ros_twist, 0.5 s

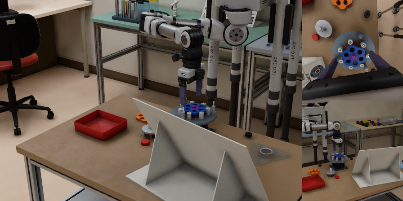R 651 25 927, 0 0 -100, -100 4 0, 96. Base. Camera 2000 778 1591, -75 -52 -40, -56 83 -1

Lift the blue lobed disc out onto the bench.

twist: {linear: {x: -0.002, y: 0.003, z: -0.031}, angular: {x: 0.00, y: 0.00, z: 0.00}}
gripper: {position: 0.096}
cmd_vel: {linear: {x: 0.000, y: 0.000}, angular: {z: 0.000}}
